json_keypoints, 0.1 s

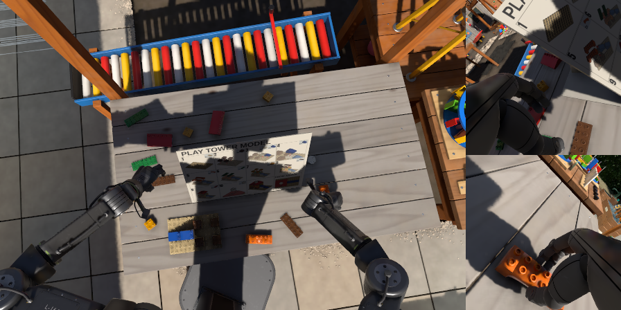R 542 -188 781, 0 0 -100, 49 -87 0, 27, tips 13 19 104, 20 58 105, 6 59 105, -8 34 52, -17 33 46. L 367 397 918, 0 -4 -100, -99 15 0, 42, tips 13 -12 104, 20 -66 105, 6 -67 105, -8 -34 55, -18 -33 50. Base. Camera 370 140 1933, 17 5 -98, 37 -93 1
{"right": {"points": [541.9, -188.0, 901.1, 530.6, -168.1, 781.0, 553.3, -208.6, 781.1], "thumb": [12.6, 19.3, 104.4], "index": [20.1, 58.0, 105.3], "middle": [5.7, 58.9, 104.7], "ring": [-8.4, 33.6, 51.6], "little": [-17.3, 33.1, 46.5]}, "left": {"points": [368.0, 402.5, 1038.1, 336.6, 401.9, 918.2, 398.3, 392.8, 918.3], "thumb": [12.7, -11.6, 104.5], "index": [20.2, -66.4, 105.2], "middle": [5.6, -66.7, 105.0], "ring": [-8.4, -34.0, 55.3], "little": [-18.1, -33.0, 50.2]}, "base": [0.0, 0.0, 0.000]}

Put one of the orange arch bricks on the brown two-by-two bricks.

{"right": {"points": [541.3, -187.3, 903.1, 533.2, -173.5, 783.2, 548.9, -201.1, 783.1], "thumb": [14.6, 37.5, 99.5], "index": [18.8, 47.4, 102.4], "middle": [5.3, 51.1, 102.0], "ring": [-8.4, 33.6, 49.6], "little": [-17.3, 33.1, 44.5]}, "left": {"points": [368.1, 402.4, 1038.1, 336.7, 401.9, 918.2, 398.3, 392.9, 918.2], "thumb": [12.6, -11.7, 104.5], "middle": [5.7, -67.5, 104.9], "ring": [-8.5, -34.2, 54.9], "little": [-17.9, -33.1, 50.3]}}
